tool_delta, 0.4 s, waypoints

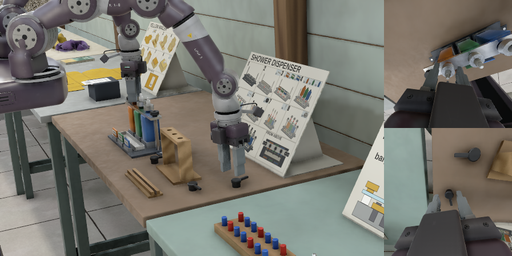R 62 561 1538, 2 100 1, -63 1 78, 42. L -224 473 2049, -1 100 0, -20 0 -98, 42. Base. Camera 615, -2 28 96, 100 7 0

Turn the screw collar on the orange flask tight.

R501500500501500500500 L501500501500500397500 B500500500
